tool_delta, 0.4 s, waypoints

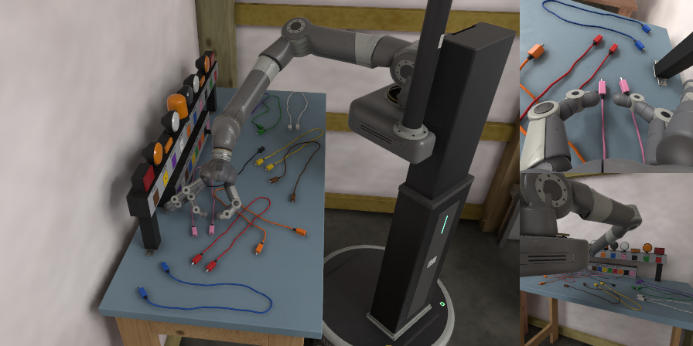R -146 894 979, -15 64 -76, -99 -16 6, 20, tips 0 -23 158, 30 124 157, 0 21 160, -30 123 158. Base. Camera 1778, 0 60 80, 100 0 0

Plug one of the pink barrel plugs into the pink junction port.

R490496522500500499499t500501499i500500501m500500500r500503498 B500500500
